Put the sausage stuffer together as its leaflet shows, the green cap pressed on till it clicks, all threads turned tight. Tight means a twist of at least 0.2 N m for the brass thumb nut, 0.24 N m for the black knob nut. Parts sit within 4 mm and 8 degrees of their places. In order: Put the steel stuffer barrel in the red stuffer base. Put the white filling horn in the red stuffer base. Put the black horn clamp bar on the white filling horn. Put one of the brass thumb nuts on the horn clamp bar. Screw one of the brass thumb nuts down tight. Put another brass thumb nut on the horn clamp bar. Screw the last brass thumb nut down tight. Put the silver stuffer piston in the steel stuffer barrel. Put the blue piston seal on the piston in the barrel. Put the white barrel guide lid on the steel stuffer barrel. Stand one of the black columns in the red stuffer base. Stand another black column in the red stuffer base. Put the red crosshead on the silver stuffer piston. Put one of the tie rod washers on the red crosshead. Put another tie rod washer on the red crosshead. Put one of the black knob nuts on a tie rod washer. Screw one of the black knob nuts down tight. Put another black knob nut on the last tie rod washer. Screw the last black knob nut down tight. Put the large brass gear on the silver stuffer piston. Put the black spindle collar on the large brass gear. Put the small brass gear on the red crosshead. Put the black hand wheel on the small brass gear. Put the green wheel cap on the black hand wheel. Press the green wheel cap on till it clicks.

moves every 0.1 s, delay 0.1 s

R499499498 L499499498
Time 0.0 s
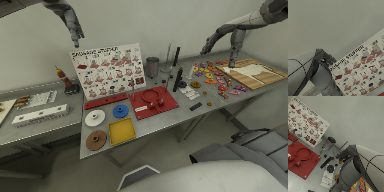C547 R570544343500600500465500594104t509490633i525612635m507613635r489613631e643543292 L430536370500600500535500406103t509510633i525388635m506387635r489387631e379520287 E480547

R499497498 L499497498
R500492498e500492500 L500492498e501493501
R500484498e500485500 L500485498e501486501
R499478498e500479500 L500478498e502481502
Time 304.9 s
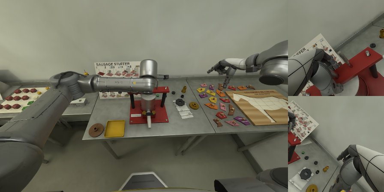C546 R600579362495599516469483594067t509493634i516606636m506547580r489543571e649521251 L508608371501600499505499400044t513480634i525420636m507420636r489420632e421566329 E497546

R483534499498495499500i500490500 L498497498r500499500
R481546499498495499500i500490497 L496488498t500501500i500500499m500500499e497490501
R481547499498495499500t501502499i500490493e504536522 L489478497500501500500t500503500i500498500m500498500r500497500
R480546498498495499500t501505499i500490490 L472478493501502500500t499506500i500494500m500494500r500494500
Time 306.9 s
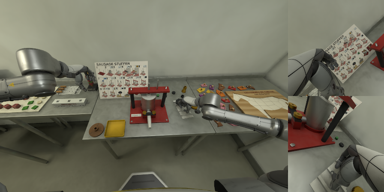C546 R574651362497600504446495584007t517534622i518566623m507547579r489543571e646578275 L419584355502599514484514402060t512487634i525411635m507411636r489410632e349535258 E497546

Ri500501500 L454490491502503499500
L464492493502502499500
L475494494501501500500
L487497496
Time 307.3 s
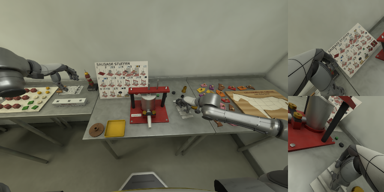C546 R574651362497600504446495584008t517533622i518568624m507547580r489543572e646578275 L401580352504599517480517404060t512487634i525411635m507411636r489410632e349525243 E497546

hold
hold
hold
L500499499501500500500
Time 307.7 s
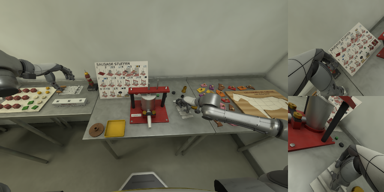C546 R574651362497600504446495584008t517533622i518568624m507547580r489543572e646578275 L399580352504599516479517404060t512487634i525411635m507411636r489410632e349525242 E497546

hold
R501499499
hold
R501499499
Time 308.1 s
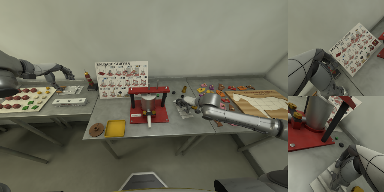C546 R574651362498600504446495584008t517533622i518568624m507547580r489543572e646578275 L399580352504598517479517404060t512487634i525411635m507411636r489410632e349525241 E497546

hold
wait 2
R500505500
R500510500501499501500
R500510499
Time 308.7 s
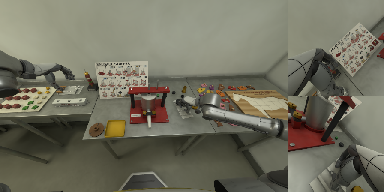C546 R574653362497600505445494584008t517533622i518568624m507547580r489543572e645579275 L399580352504598517479517404060t512487634i525411635m507411636r489410632e349525241 E497546

R501506499
hold
R500500499
hold
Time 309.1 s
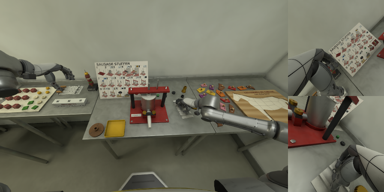C546 R574655362497600505445494583008t517533622i518568624m507547580r489543572e645581274 L399580352504598517479517404060t512487634i525411635m507411636r489410632e349525241 E497546

hold
Rt500501500i500499500
Rt501505500i501495500
hold
Rt501505500i500495500
Rt501505500i500495500
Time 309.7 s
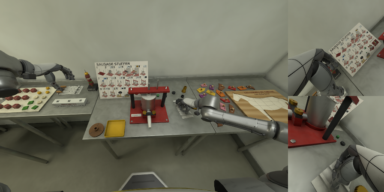C546 R574655362497600505445494583000t518538622i519563624m507547580r489543572e645581274 L399580352504598517479517404060t512487634i525411635m507411636r489410632e349525241 E497546

Ri500495500
Rt500501499i500498499
Rt501504498i501496497m500500498r500500498
Rt501505498i501495497m500500496r500500497
Rr500500497
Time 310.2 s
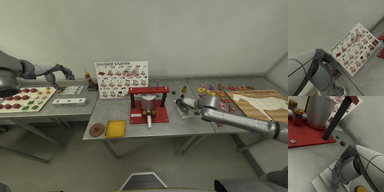C546 R574655362497600505445494583000t518538622i519562624m507547578r489543570e645581274 L399580352504598517479517404060t512487634i525411635m507411636r489410632e349525241 E497546

Rm500500497r500500497
Rm500500497r500500497
Rm500500497r500500497
R500498499m500500497r500500497
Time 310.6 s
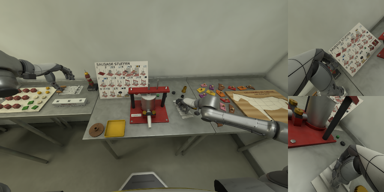C546 R574655362497600505445494583000t518538622i519562624m507547575r489543566e645581274 L399580352504598517479517404060t512487634i525411635m507411636r489410632e349525241 E497546

R499487500m500500497r500501497
R498473500
R492460501m500501498r500501498
R485453503
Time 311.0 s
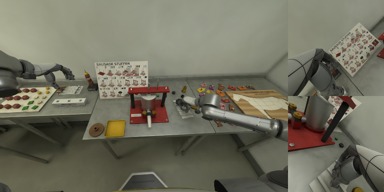C546 R573647362497600505445494584000t518538622i519562624m507547571r489544563e646575275 L399580352504598517479517404060t512487634i525411635m507411636r489410632e349525241 E497546

R482449505
R481449505499500499500
R481449505
R480449505e494477520
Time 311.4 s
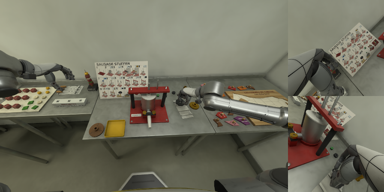C546 R566626365498600505445495584001t518538622i519562624m507548570r489545562e646566282 L399580352504598517479517404060t512487634i525411635m507411636r489410632e349525241 E497546

R476453506e490482524
R470457509499500500500e485488531
R462465511
R458470512499500499500
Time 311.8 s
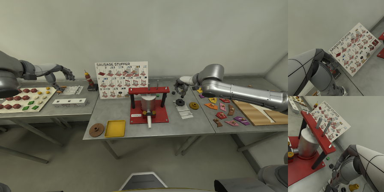C546 R554607369498600504446495584001t518538622i519562624m507548570r489545562e640560294 L399580352504598517479517404060t512487634i525411635m507411636r489410632e349525242 E497546

R460476512
R466483510500500499500
R479497505
R493509500
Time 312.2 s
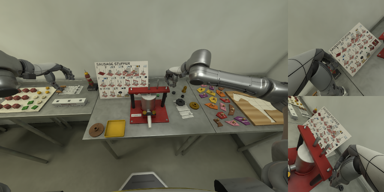C546 R538599373499600503445497584001t518538622i519562624m507548570r489545562e630561307 L399580352504598517479517404060t512487634i525411635m507411636r489410632e349524241 E497546

R501510498
hold
hold
hold
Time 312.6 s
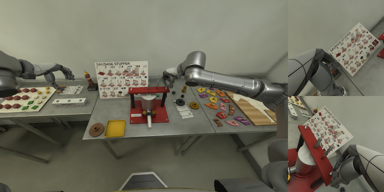C546 R538602373499600503446497584001t518538622i519562624m507548570r489545562e629563307 L399580352504598517479517404060t512487634i525411635m507411636r489410632e349524241 E497546

hold
R501499499499500502500
R502500499498500504500
R502500499498500505500
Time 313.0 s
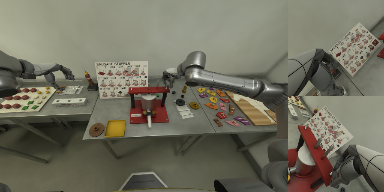C546 R538602373496600502446497584001t518538622i519562624m507548570r489545562e630563306 L399580352504598517479517404060t512487634i525411635m507411636r489410632e349524241 E497546

R502501499499500505500
R502502499499500504500
R501503499
R500503499
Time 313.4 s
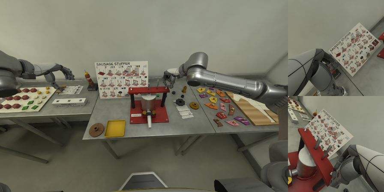C546 R538603373491600500446495584001t518538622i519562624m507548570r489545562e631564305 L399580352504598517479517404060t512487634i525411635m507411636r489410632e349524241 E497546

R500504499
R501504499
R501504499
hold
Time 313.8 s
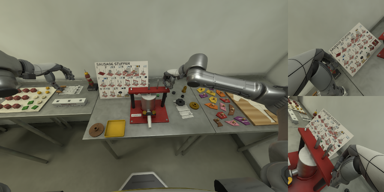C546 R538604373491600500446495584000t518539622i519562624m507548570r489545562e631565305 L399580352504598517479517404060t512487634i525411635m507411636r489410632e349524241 E497546

hold
hold
R501503499
R501507498
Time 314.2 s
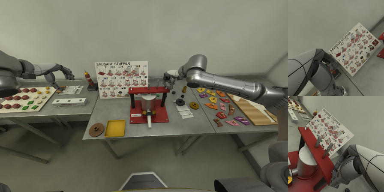C546 R538605373491600500446495584000t518539622i519562624m507548570r489545562e631566304 L399580352504598517479517404060t512487634i525411635m507411636r489410632e349524241 E497546

R501506498
hold
hold
L501499498
Rt500504499i500496499m500500499r500501500
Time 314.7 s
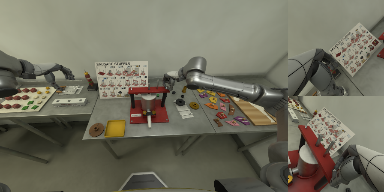C546 R538607373491600500446495584000t518539622i519562624m507548570r489545562e631567304 L399580352504598517479517404060t512487634i525411635m507411636r489410632e349524241 E497546

Rt500501500i500499500m500500499
Rt500499500i500501500m500500501r500499500
Rm500500501r500499500
R500499499t500498500
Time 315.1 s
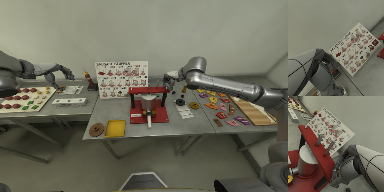C546 R538607373491600500446495584001t518538622i519563624m507548570r489544562e631567304 L399580352504598517479517404060t512487634i525411635m507411636r489410632e349524241 E497546

Rt500497500i500503500m500500502r500500503
Rt499494500i499507500m500501504r500499506
Rt499494500i499507500m500500506r500499506
Rm500500506r500499505
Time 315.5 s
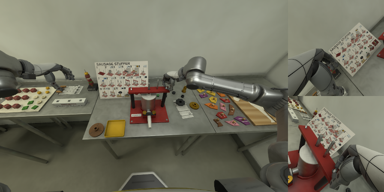C546 R538607373491600500446495584010t517532622i518570624m507548576r489543568e631567304 L399580352504598517479517404060t512487634i525411635m507411636r489410632e349524241 E497546

Rm500499504r500500503
Rt500499500m500499503r500500502
Rm500500502
R501498499r500500501
R501492499m500500501
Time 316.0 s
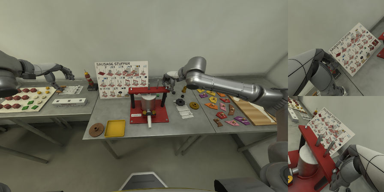C546 R538607373491600500446495584012t516531622i518571624m507547580r489543571e631567304 L399580352504598517479517404060t512487634i525411635m507411636r489410632e349524241 E497546

R501486499
R501488499
hold
hold
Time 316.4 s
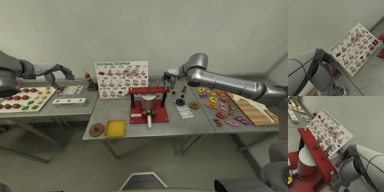C546 R538603373491600500446495584012t516531622i518571624m507547580r489543571e631565304 L399580352504598517479517404060t512487634i525411635m507411636r489410632e349524241 E497546

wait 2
R506493497500501499500t500502500i500497500
R513489494501502499500t500503499i500497498m500500499
R527501488501504499500t501506499i501494498m500500497r500500497
R541517483501506499500t500501500i500499500m499500500r500500501
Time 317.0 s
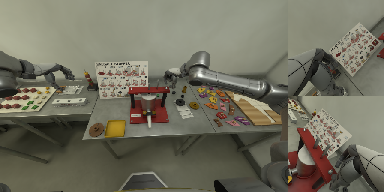C546 R542601372492600501447495585008t517533622i518568623m507547580r489543571e636562300 L399580352504598517479517404060t512487634i525411635m507411636r489410632e349524241 E497546

R547525481501507499500i500501501m500500501r500500501
R547528482501507498500m500500502e523495462
R545531483501507498500e520497462
R541533484500507498500e517499465
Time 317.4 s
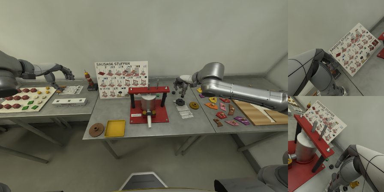C546 R563614364495600504458495590008t517533622i518569624m507547580r489543572e646561283 L399580352504598517479517404060t512487634i525411635m507411636r489410632e348525241 E497546

R537538485500506499500e512505470
R534543486501505499500
R532545487501505498500
R530545488501505498500
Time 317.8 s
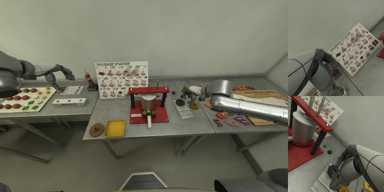C546 R578632358497600505465495594008t517533622i518569624m507547580r489543572e650565270 L399580352504598517479517404060t512487634i525411635m507411636r489410632e349525241 E497546

R526543489501504499500
R521539491500503499500
R511530494500502499500
R504521497
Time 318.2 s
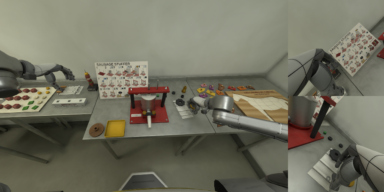C546 R587647355499600505469495595008t517533622i518569624m507547580r489543572e650573264 L399580352504598517479517404060t512487634i525411635m507411636r489410632e348525242 E497546

R500511499
hold
hold
R500499499
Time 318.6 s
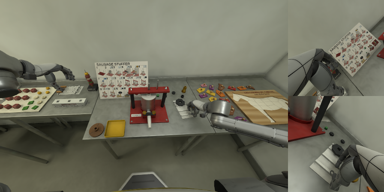C546 R587651355499600505469495595008t517533622i518569624m507547580r489543572e650576263 L399580352504598517479517404060t512487634i525411635m507411636r489410632e349525242 E497546

R500500499
R500504499
R499508500500500501500
R499509500
R500506499
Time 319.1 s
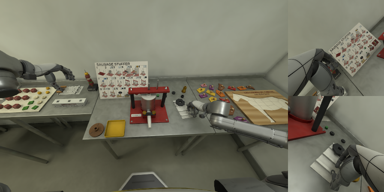C546 R587654355498600505470495595008t517533622i518569624m507547580r489543572e649578263 L399580352504598517479517404060t512487634i525411635m507411636r489410632e349525242 E497546

R500503498
hold
hold
hold
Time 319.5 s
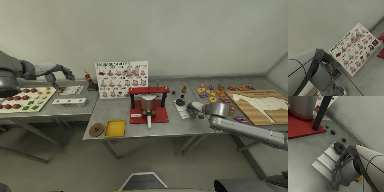C546 R587655355498600505470495595008t517533622i518569624m507547580r489543572e649579263 L399580352504598517479517404060t512487634i525411635m507411636r489410632e349525242 E497546

Rt500503500i500496500
Rt501505500i500495500
Ri501495500
Rt501505500i501495500
Rt501505500i501495500
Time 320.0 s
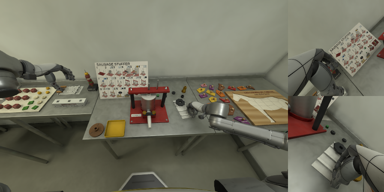C546 R587655355498600505470495595000t518538622i519563624m507547580r489543572e649579263 L399580352504598517479517404060t512487634i525411635m507411636r489410632e349525242 E497546

Rt500501500i500498499
Rt500504498i500496497m500500498r500500497
Rt500504498m500500496
Rt501506498i501494498r500500497
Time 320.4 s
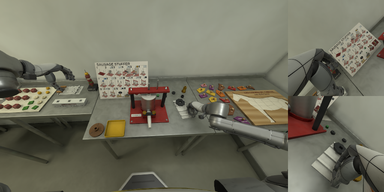C546 R587655355498600505470495595000t518539622i519563623m507547578r489543569e649579263 L399580352504598517479517404060t512487634i525411635m507411636r489410632e349525242 E497546

Rm500500497r500500497
Rt500506498m500500497r500500497
Rm500500497r500500497
Rm500500497r500501497
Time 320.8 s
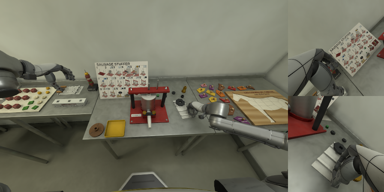C546 R587655355498600505470495595000t518539622i519563624m507547574r489543566e649579263 L399580352504598517479517404060t512487634i525411635m507411636r489410632e349525242 E497546

R500493500m500500497r500501497
R499481500
R492468500m500501498r500501498
R482458501500499500500
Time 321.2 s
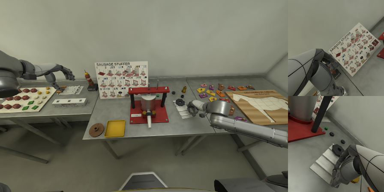C546 R584646355498600505469494595000t518539622i519562624m507548570r489545562e650575264 L399580352504598517479517404060t512487634i525411635m507411636r489410632e348525242 E497546

R475454503500498500500
R472454504499498499500e498480522
R471454503499498500500
R472453503499497500500
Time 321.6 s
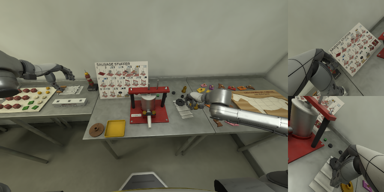C546 R574629357498600505467495594000t518539622i519562624m507548570r489545562e649566272 L399580352504598517479517404060t512487634i525411635m507411636r489410632e349525242 E497546

R472454503
R471454503500498500500
R471454503500498500500
R472453503499497500500
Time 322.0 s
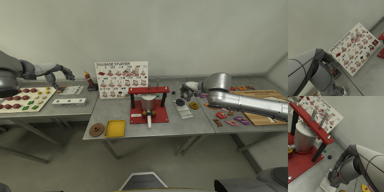C546 R562609359499600505464495593000t518539622i519562624m507548570r489545562e646561282 L399580352504598517479517404060t512487634i525411635m507411636r489410632e349525241 E497546

R471454503
R472454503500498500500
R470455503500498500500
R468458504499497500500e477483536
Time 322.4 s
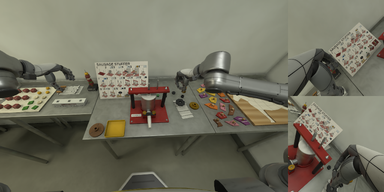C546 R550590360499600504461496592000t518539622i519562624m507548570r489545562e639555295 L399580352504598517479517404060t512487634i525411635m507411636r489410632e349525241 E497546

R462467505499497500500
R454482506500497500500
R449494506500496500500
R448502506500496500500
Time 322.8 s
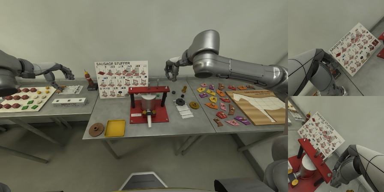C546 R531580363499600502457498590000t518539622i519562624m507548570r489545562e625553312 L399579352504598517479517404060t512487634i525411635m507411636r489410632e349524241 E497546

R448507506500496500500
R450512506500496500500
R451516506500497500500
R452518506500497500500
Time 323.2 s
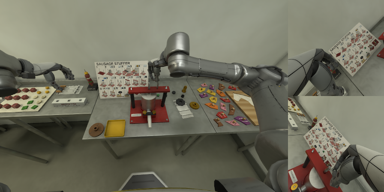C546 R509585366500600501452499588000t518539622i519562624m507548570r489545562e606558326 L399579352504598517479517404060t512487634i525411635m507411636r489410632e349524241 E497546

R452518506500496500500
R452518506500496501500
R455518505500497501500e459509513
R461518504501497501500e464509509
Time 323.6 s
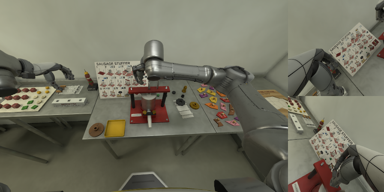C546 R488593369501600500447501585000t518539622i519562624m507548570r489545562e588563334 L399580352504598517479517404060t512487634i525411635m507411636r489410632e349524241 E497546

R473518503501498501500
R489519501
R500514500
hold
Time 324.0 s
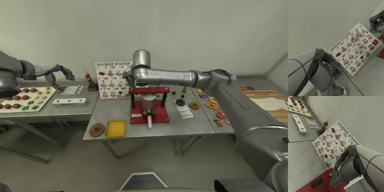C546 R481601370500600500446500584000t518539622i519562624m507548570r489545562e582568335 L400581351504598517479517404060t512487634i525411635m507411636r489410632e349524241 E497546

R502501499
hold
hold
R502499499501500501500
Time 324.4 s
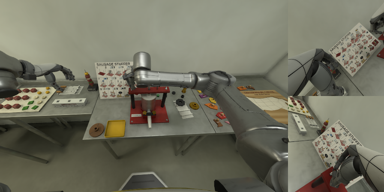C546 R480602370500600500446500584000t518539622i519562624m507548570r489545562e582568334 L400581352504598517479517404060t512487634i525411635m507411636r489410632e349524241 E497546

R503500498501500504500
R503501497501500505500
R503503498
R502503499
